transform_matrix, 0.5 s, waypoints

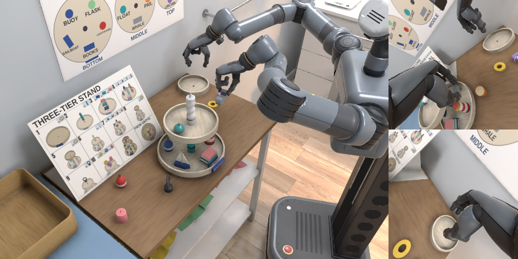R 650 -228 174, 0 0 -100, 100 0 0, 49, tips 17 14 124, 26 79 125, 6 80 124, -13 40 67. L 508 -29 199, 10 19 -98, -99 13 -8, 7, tips 16 -30 123, 25 -63 125, 6 -45 63, -13 -42 57. Base. Camera 393 1018 970, 16 -72 -68, -98 -21 0
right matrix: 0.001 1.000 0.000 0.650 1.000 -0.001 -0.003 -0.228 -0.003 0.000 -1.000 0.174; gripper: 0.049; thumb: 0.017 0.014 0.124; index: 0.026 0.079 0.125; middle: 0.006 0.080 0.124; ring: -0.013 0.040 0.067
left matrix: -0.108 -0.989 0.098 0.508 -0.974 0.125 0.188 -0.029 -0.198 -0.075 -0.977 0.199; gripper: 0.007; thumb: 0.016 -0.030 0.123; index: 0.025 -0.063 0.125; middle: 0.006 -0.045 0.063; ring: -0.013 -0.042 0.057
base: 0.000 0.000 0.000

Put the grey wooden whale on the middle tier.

right matrix: 0.001 1.000 0.000 0.651 1.000 -0.001 -0.004 -0.228 -0.004 0.000 -1.000 0.174; index: 0.026 0.079 0.124
left matrix: -0.204 -0.972 0.116 0.529 -0.956 0.223 0.189 0.084 -0.209 -0.073 -0.975 0.225; gripper: 0.000; thumb: 0.019 -0.040 0.121; index: 0.024 -0.054 0.122; ring: -0.013 -0.041 0.058
